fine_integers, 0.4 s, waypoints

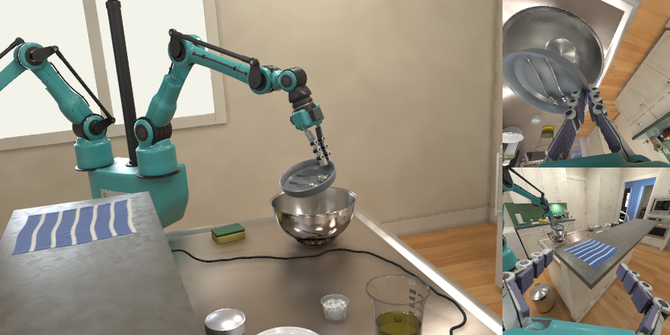R 556 -63 379, -6 98 -17, 98 3 -22, 116. L 57 894 236, 0 35 -93, -96 28 10, 6. Camera 1431 1574 639, -79 -55 -26, -55 83 -9
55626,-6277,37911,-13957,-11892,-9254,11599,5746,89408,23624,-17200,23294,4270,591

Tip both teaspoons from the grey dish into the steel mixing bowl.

55609,-6281,37915,-13951,-11889,-9273,11598,-485,90594,23747,-17075,23775,5131,17
